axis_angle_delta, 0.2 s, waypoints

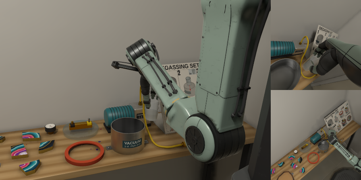R 484 -164 189, 7 -13 -99, 47 -87 14, 47, tips 20 22 148, 31 88 150, 8 89 150, -14 52 68. Camera -235 414 578, 77 -53 -36, -56 -83 3

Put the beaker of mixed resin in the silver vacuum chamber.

position: 1.7 4.4 0.4; rotation: 0.07 -0.03 1.00 9.0; gripper: 3.2; thumb: 0.1 2.0 -0.4; index: -0.1 -0.9 -0.2; middle: 0.0 -1.0 -0.2; ring: 0.0 0.0 0.0
